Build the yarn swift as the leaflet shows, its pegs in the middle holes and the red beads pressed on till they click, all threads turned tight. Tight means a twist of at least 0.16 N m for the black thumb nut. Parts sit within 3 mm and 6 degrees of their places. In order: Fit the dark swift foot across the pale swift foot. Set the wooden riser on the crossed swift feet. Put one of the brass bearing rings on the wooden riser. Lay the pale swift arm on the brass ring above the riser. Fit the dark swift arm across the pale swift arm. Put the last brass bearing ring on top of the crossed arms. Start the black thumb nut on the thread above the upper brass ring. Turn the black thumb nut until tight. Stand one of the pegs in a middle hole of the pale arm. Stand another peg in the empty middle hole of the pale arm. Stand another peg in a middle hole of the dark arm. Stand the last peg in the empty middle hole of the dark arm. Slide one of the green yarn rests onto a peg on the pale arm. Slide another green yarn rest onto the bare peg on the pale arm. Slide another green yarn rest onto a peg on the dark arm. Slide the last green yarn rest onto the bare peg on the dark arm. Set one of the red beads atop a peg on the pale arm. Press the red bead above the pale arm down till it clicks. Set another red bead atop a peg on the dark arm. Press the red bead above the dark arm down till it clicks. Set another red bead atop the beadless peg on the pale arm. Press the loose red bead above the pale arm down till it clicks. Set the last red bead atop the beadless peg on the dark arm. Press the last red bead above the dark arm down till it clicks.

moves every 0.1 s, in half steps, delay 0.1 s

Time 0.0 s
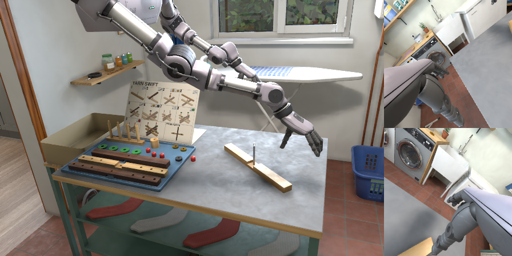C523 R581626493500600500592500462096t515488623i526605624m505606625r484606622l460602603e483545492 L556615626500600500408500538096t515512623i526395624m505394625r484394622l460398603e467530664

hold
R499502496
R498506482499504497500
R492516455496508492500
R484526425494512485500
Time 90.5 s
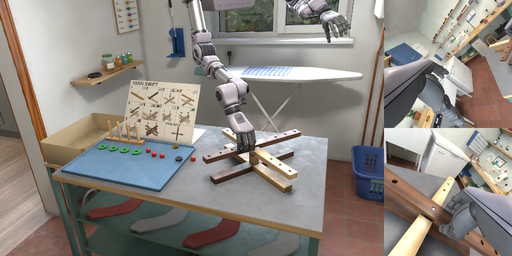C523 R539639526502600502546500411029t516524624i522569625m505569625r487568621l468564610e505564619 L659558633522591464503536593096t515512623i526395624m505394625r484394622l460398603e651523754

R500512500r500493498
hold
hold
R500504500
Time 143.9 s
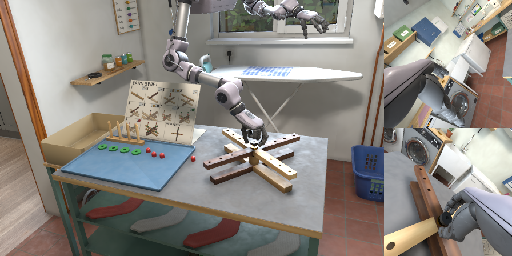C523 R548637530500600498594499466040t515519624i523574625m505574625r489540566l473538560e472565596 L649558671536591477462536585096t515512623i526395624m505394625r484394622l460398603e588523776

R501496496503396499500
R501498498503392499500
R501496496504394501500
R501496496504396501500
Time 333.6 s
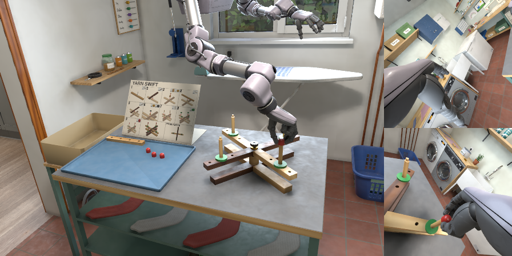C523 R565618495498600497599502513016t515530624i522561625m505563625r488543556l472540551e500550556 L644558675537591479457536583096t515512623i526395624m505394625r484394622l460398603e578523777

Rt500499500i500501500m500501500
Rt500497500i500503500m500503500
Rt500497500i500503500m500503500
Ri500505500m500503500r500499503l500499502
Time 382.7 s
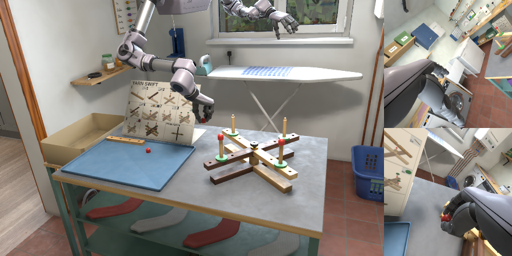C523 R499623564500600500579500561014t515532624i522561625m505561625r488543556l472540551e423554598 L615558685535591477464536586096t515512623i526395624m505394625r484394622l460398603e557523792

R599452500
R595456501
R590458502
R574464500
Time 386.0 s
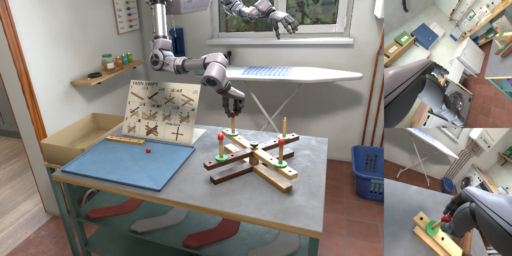C523 R531618565501600503579498561018t515530624i522563625m505563625r488543556l472540551e457565603 L615558685535591477464536586096t515512623i526395624m505394625r484394622l460398603e557523792

Rm500503500
Ri500503500m500503500r500498504l500498504
Rm500502500r500497506l500499504
R500494500501500498500t500499501r500498507l500499505
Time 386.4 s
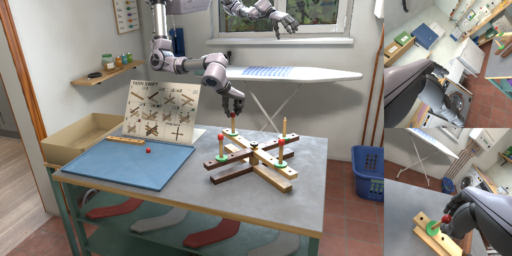C523 R531618565501600503579498561024t515527624i522567625m505566625r488542557l472539552e457565603 L615558685535591477464536586096t515512623i526395624m505394625r484394622l460398603e557523792

R498482499500500494500r500499505l500499505
R496476499499500489500r500500504
R496478501501498485500
R496482501501498484500l500500501
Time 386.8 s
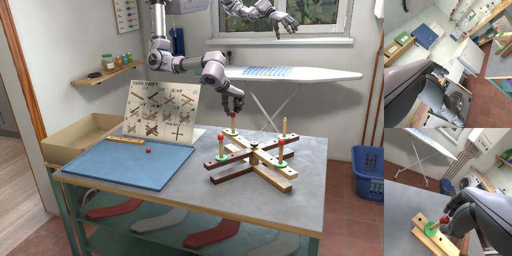C523 R531615565505600502579495561027t515526625i522568625m505568625r489540565l473538558e454564602 L615558685535591477464536586096t515512623i526395624m505394625r484394622l460398603e557523792

R496484501501498484500
R496488501500500487500
hold
R500498500501500498500
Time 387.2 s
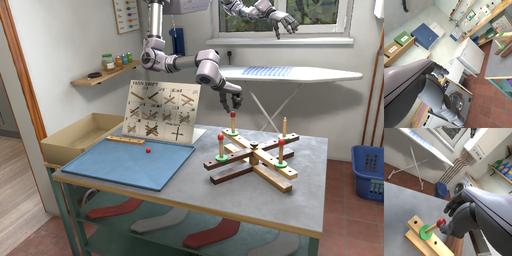C523 R530612565515599503577486562027t515526625i522568625m505568625r489540566l473538559e447563600 L615558685535591477464536586096t515512623i526395624m505394625r484394622l460398603e557523792

hold
hold
Rt500505500i500497500m500496500
Rt500506500i500495500m500495500
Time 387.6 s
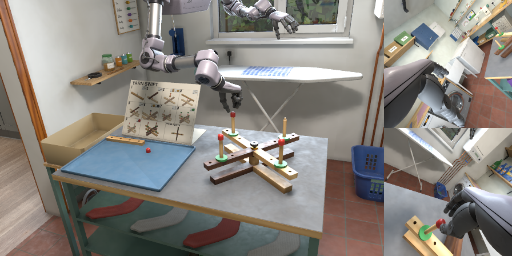C523 R530612565516599503577485562026t515526625i522568625m505568625r489540566l473538559e446563600 L615558685535591477464536586096t515512623i526395624m505394625r484394622l460398603e557523792

Rt500506500i500495500m500495500
Rt500506500i500495500m500495500
Rt500505500i500495500m500495500
Rt500505500i500495500m500495500
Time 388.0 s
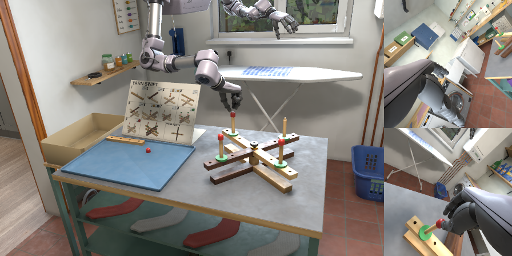C523 R530612565516599503577485562012t515534625i522561625m505561626r489540566l473538559e446563600 L615558685535591477464536586096t515512623i526395624m505394625r484394622l460398603e557523792

Rt501505498i500498499m500498499
Rt502516494i499492497m500492496r500500498l500500498
R500502500t500501500i500499500m500499500r500500501l500499500
Rt501507498i500496499m500496499r500500499l500500499
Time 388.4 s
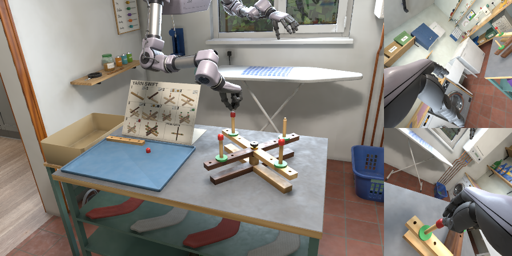C523 R530612565516599503577485562000t516545622i521555624m505554623r489540565l473538558e446563600 L615558685535591477464536586096t515512623i526395624m505394625r484394622l460398603e557523792

R500504500t500499500i500499500m500501500r500500497l500500497
Rt501509496i500495498m500496498r500500497l500500497
R500504500t499494502i500501501m500502502r500500502l500500502
R500504500i500501501
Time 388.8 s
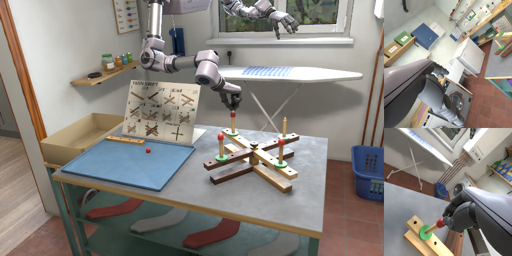C523 R530612565516599503577485562000t515544622i521555624m505553623r489540563l473538556e446563600 L615558685535591477464536586096t515512623i526395624m505394625r484394622l460398603e557523792

R500506500t500494502
R500508500
R499512502
R498514506
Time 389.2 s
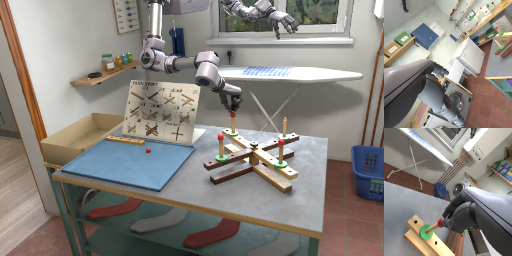C523 R530614565516599503577485562003t515538624i521556625m505555625r489540566l473538559e447563600 L615558685535591477464536586096t515512623i526395624m505394625r484394622l460398603e557523792

R495516509
R495516509
R496514507
R496512505
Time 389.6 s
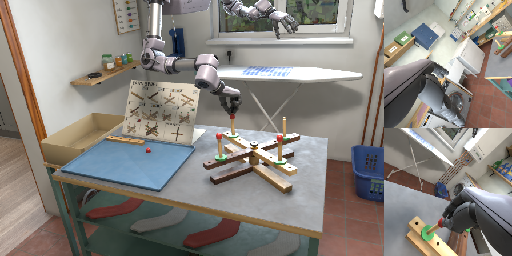C523 R530617567516599503577485562003t515538624i521556625m505555625r489540566l473538559e447563602 L615558685535591477464536586096t515512623i526395624m505394625r484394622l460398603e557523792

R494516504m500501500
R491524507
R489530509
R486536510
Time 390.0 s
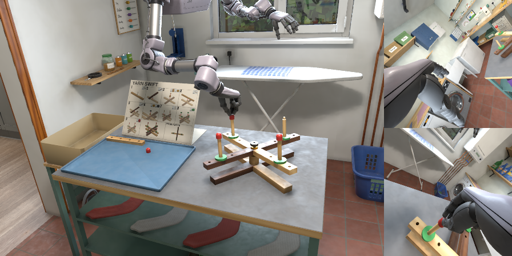C523 R529618567517598503577485562002t515539624i521556625m505556624r489540566l473538559e446564603 L616558685535591477464536586096t515512623i526395624m505394625r484394622l460398603e557523792

R487536508t500503499i500498499m500500501
R487534508t500506499i500496499m500498501r500500498l500500498
R489532507t500505499r500500497
hold
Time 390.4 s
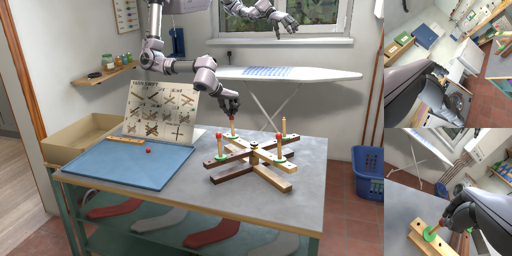C523 R528619568518598503577484562001t515541624i521555625m505558623r489540565l473538558e445564604 L616558685535591476464536586096t515512623i526395624m505394625r484394622l460398603e557523792

Rl500500499
Rr500501499
hold
R493522502
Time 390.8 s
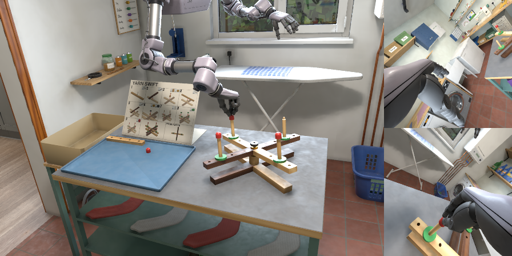C523 R529619568518598503577484562001t515541624i521555625m505559623r489541563l473538557e445564604 L616558685535591477464536586096t515512623i526395624m505394625r484394622l460398603e557523792

R498510499r500500499l500501499
R502498494
R508488490m500497500
R508480488
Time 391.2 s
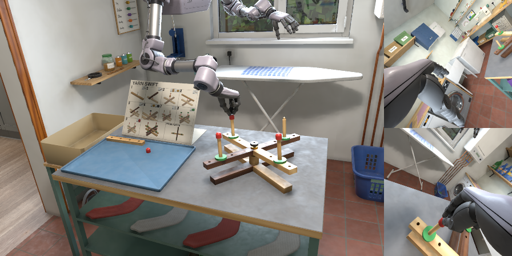C523 R529618567517599503577485562000t515541624i521553625m505557624r489541562l473539556e446564603 L615558685535591477464536586096t515512623i526395624m505394625r484394622l460398603e557523792

R506474487
R505476491499500502500t501504498i500498499m500498499r500500499l500500499
R504484495498500506500t501505498m500497500r500501497l500500498
R504492499499502510500t500495502i500502501m500501502r500499505l500499504
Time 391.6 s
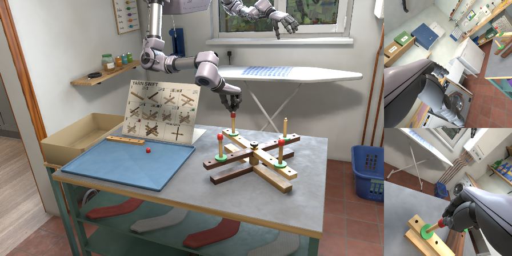C523 R530613565515599503577486562000t515543623i521554625m505555623r489541561l473539555e447563600 L615558685535591477464536586096t515512623i526395624m505394625r484394622l460398603e557523792

R504496499498502512500t500495502r500499505
R504498501498500512500r500499505
R504496501498500512500
R504496501498502512500
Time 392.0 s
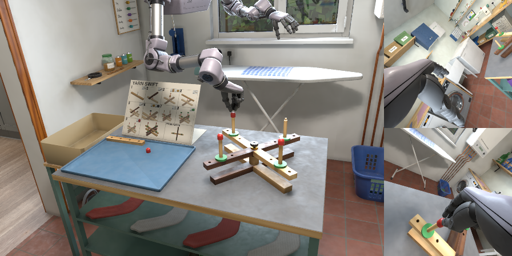C523 R531612565508600502579492561002t515539624i521556626m505556625r489540565l473538559e451564601 L615558685535591477464536586096t515512623i526395624m505394625r484394622l460398603e557523792

R504498501498502512500
R502500501
R501498498499500504500
hold
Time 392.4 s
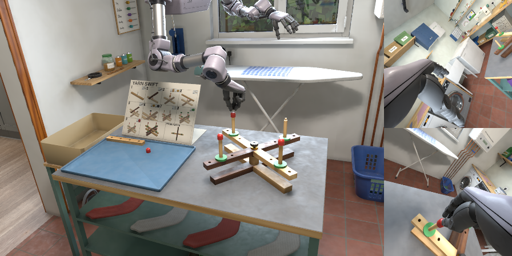C523 R531612565501600500579499561002t515539625i521556626m505556625r489540566l473538560e455565603 L615558685535591477464536586096t515512623i526395624m505394625r484394622l460398603e557523792

hold
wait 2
Rt500497500i500503500m500502500
Rt500493500i501506500m500506500
Rt500491500i501509500m500509500
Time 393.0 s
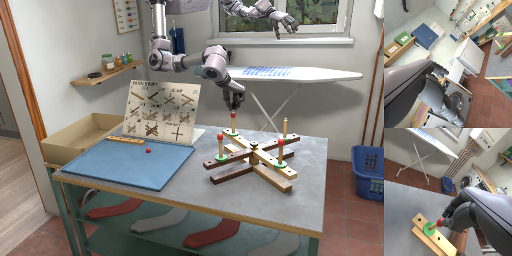C523 R531612565500600500580500561003t515538625i521556626m505556626r489540566l473538560e455565603 L615558685535591477464536586096t515512623i526395624m505394625r484394622l460398603e557523792

Rt500489500i501510500m500510500
Rt500491500i501509500m500508500
Rm500505500
Ri500502500
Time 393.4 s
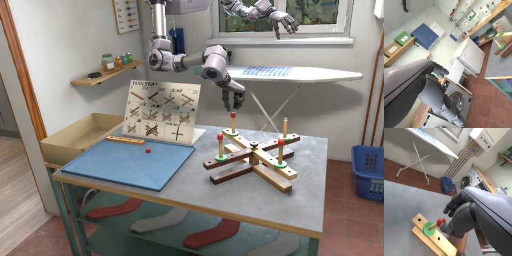C523 R531612565500600500580500561027t515526625i522568626m505568625r489540566l473538560e455565603 L615558685535591477464536586096t515512623i526395624m505394625r484394622l460398603e557523792

hold
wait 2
R500508500
R501520498
R501526498
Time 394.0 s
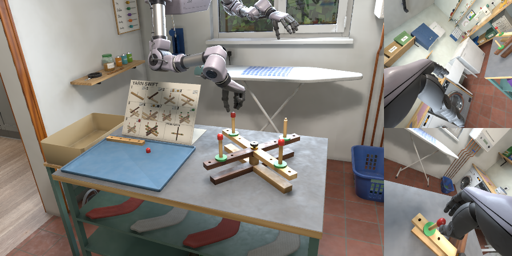C523 R531612565500600500579500561031t515524625i523570626m505570625r489540566l473538560e455565603 L615558685535591477464536586096t515512623i526395624m505394625r484394622l460398603e557523792

R501528498
R500522500
R500512500
hold
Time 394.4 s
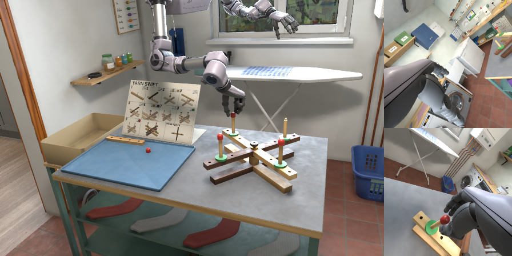C523 R531617565500600500579500561031t515524625i523570626m505570625r489540566l473538560e457565604 L615558685535591477464536586096t515512623i526395624m505394625r484394622l460398603e557523792

hold
hold
Rt500505500i500495500m500496500
Rt500506500i499494500m500495500
Rt500506500i499494500m500495500
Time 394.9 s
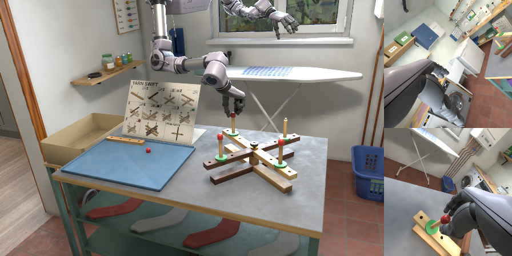C523 R531618565500600500579500561026t515526625i522567626m505568626r489540566l473538560e457565604 L615558685535591477464536586096t515512623i526395624m505394625r484394622l460398603e557523792

Rt500505500i499494500m500494500
Rt500504500m500495500
Rt500503499i500497499m500498499
Rt501509497i500495498m500497498r500501498l500500498
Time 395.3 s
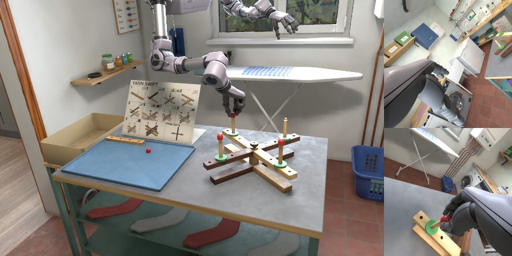C523 R531618565500600500579500561017t515530625i522562626m505562626r489540566l473538560e457565604 L615558685535591477464536586096t515512623i526395624m505394625r484394622l460398603e557523792

Rt501514495i499493497m500495497r500500497
R500496500t501514496r500500497l500500497
R500488500t501514496i499493498m500494498r500500497
R499486502497500501500r500500497l500500498
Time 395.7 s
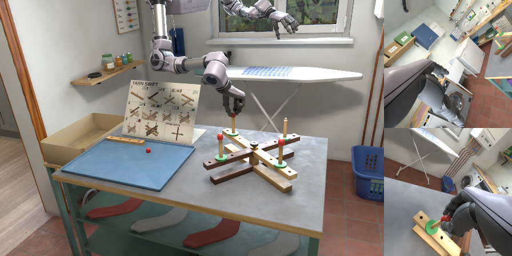C523 R531617565500600500580500561014t515532624i522561625m505562625r489540563l473538557e457565604 L615558685535591477464536586096t515512623i526395624m505394625r484394622l460398603e557523792

R500492506494500500500r500500497l500500498
R501498511492500499500
R501500511490500499500t502512496m500493497r500501497l500501498
R499500508492500499500
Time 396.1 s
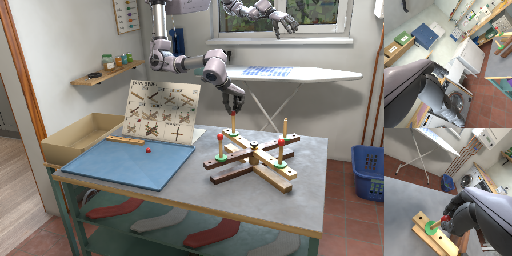C523 R531616566500600496580502561013t515533624i522561625m505562625r489540560l473538555e456566606 L615558685535591477464536586096t515512623i526395624m505394625r484394622l460398603e557523792

Rr500501498l500501498
hold
Ri499493498r500501498l500501498
hold
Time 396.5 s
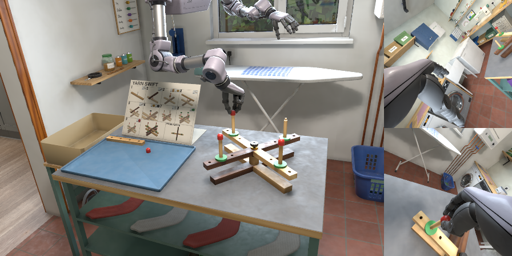C523 R531616566501600493580504560013t515534624i522560625m505562625r488542557l473539552e455566608 L615558685535591477464536586096t515512623i526395624m505394625r484394622l460398603e557523792

hold
R500500494504500501500
R498500489508500501500
R496500486511500499500
R496504488509500499500
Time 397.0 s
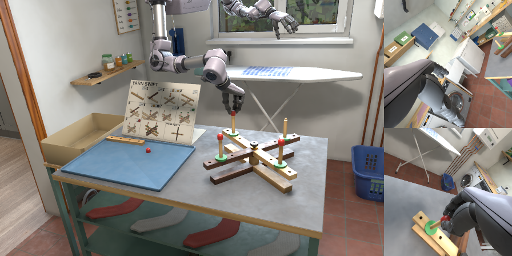C523 R531616565500600495580502561012t515534624i522560625m505562625r488542556l472540551e456566606 L615558685535591477464536586096t515512623i526395624m505394625r484394622l460398603e557523792

R498510493506500500500
R499512497502500501500
R500510500
hold
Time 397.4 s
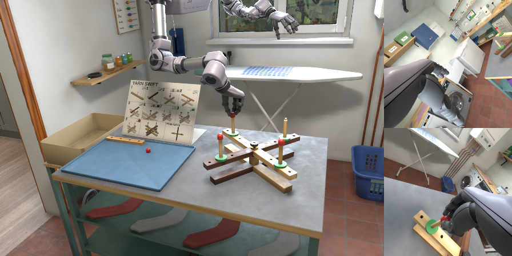C523 R530617564501600500580499561012t515534624i522560625m505562625r488542556l472540551e456565603 L615558685535591477464536586096t515512623i526395624m505394625r484394622l460398603e557523792

hold
hold
hold
Rt500508497i500495498m500495498r500501500
Rt500503499i500498499m500498499r500501500
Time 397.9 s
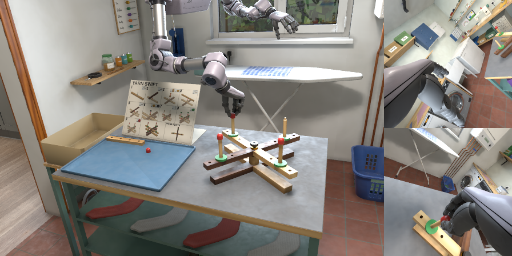C523 R530618564500600500580500561012t515534624i522560625m505562625r488542556l472540551e456565603 L615558685535591477464536586096t515512623i526395624m505394625r484394622l460398603e557523792

Rt501500500i500501500m500501500r500499500
Rt501500500r500499500
Rt500499500i500501500m500501500
Ri500501500m500501500
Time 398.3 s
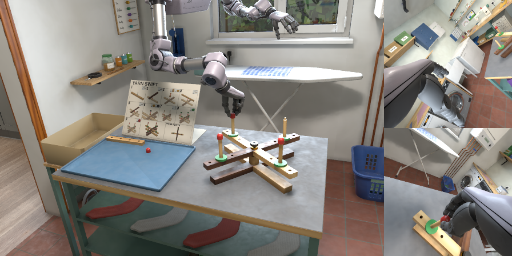C523 R530618564500600500580500561015t516532624i522561625m505563625r488542556l472540551e456565603 L615558685535591477464536586096t515512623i526395624m505394625r484394622l460398603e557523792

Rt500497500i500503500m500503500
Rt500493500i501509500m500507500r500499503l500499502
Rt500493500i501507500r500499505l500499504
Rm500503500r500499507l501498505
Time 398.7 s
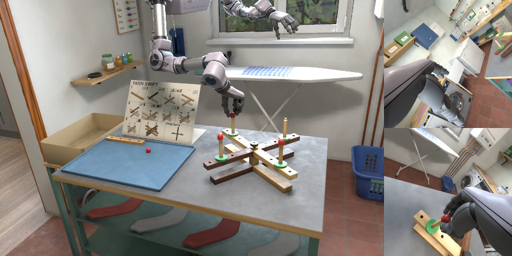C523 R530618564500600500580500561026t516527624i522567625m505568625r488541557l473539552e456565603 L615558685535591477464536586096t515512623i526395624m505394625r484394622l460398603e557523792

Rr500499506l500499505
Rr500499505l500499504
hold
hold
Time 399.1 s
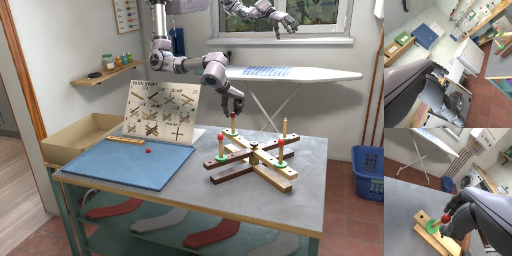C523 R530618564500600500580500561031t515524624i522569625m505570625r489540565l473537559e456565603 L615558685535591477464536586096t515512623i526395624m505394625r484394622l460398603e557523792

R500476500t500500501i500501500m500501500
R493454502500498500500
R467450503500494500500
R436464508500488500500
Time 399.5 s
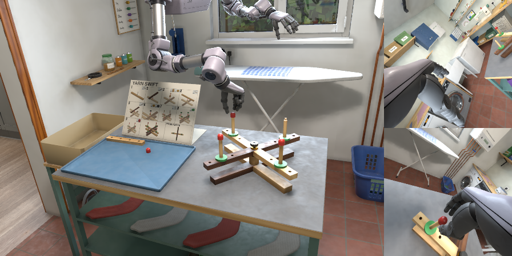C523 R530613564501600500579500561032t515524624i523570625m505571625r489540566l473537559e454564602 L615558685535591477464536586096t515512623i526395624m505394625r484394622l460398603e557523792

R408480510500482500500
R390492511502476501500
R382500512502476501500
R382504512502476501500
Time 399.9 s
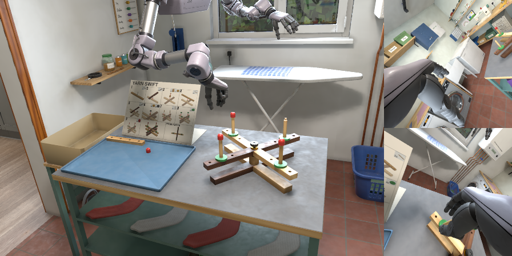C523 R510608566500600500570500572032t515524625i523570625m505571625r489540566l473537559e435558597 L615558685535591477464536586096t515512623i526395624m505394625r484394622l460398603e557523792

R385516513500476500500
R388528512500476500500
R395544510502476501500
R401556510502476501500
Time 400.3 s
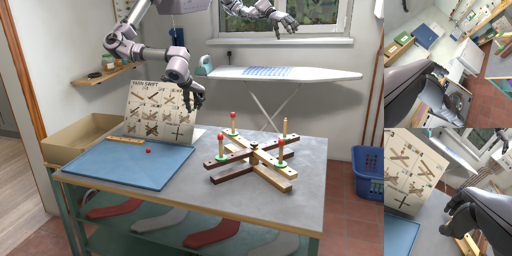C523 R486612569500600499557500582032t515524625i523570625m505571625r489540566l473537559e412542590 L615558685535591477464536586096t515512623i526395624m505394625r484394622l460398603e557523792

R403564511500476500500
R403566511500476500500
R401568510499476502500
R405566512499476502500
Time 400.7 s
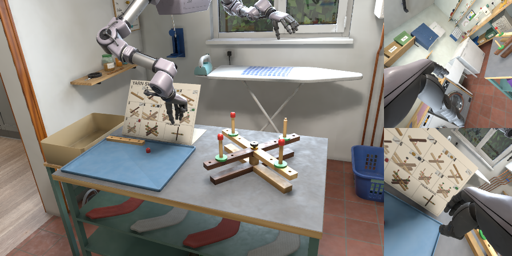C523 R466625571501600500542500591032t515524625i523570625m505571625r489540566l473537559e405537591 L615558685535591477464536586096t515512623i526395624m505394625r484394622l460398603e557523792

R405566512500476500500
R406564510500476500500
R406564510499476502500
R412560510499478502500
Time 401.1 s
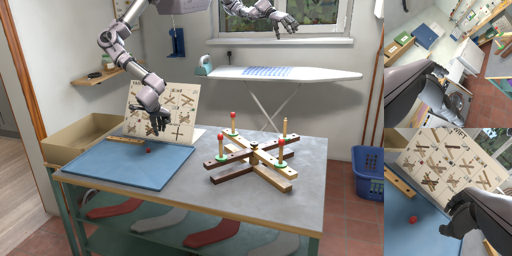C523 R446639573501600500526500597032t515524625i523570625m505571625r489540566l473537559e404540597 L615558685535591477464536586096t515512623i526395624m505394625r484394622l460398603e557523792

R425550508499482502500
R447536505500486500500
R474518502
R491506501
